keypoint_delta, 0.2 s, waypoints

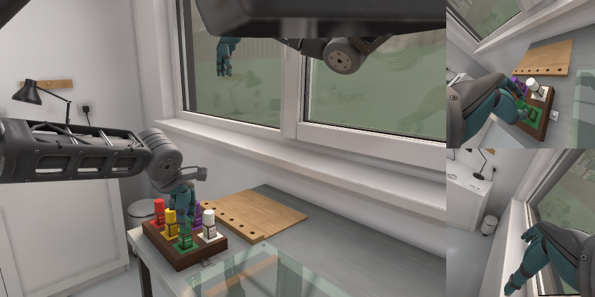R 6 11 1035, 0 100 0, -27 0 96, 96, tips 15 -12 123, 21 106 124, 4 106 125, -13 107 122. L -99 337 592, -1 100 0, -11 0 -99, 14, tips 17 -35 123, 24 -64 125, 1 -63 124, -10 -40 63. Camera 432, -1 27 96, 100 3 0

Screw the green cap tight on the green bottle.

R500500500500500500501500500 L498500501496500514508500482t504457475i496526489m504524487r500500498
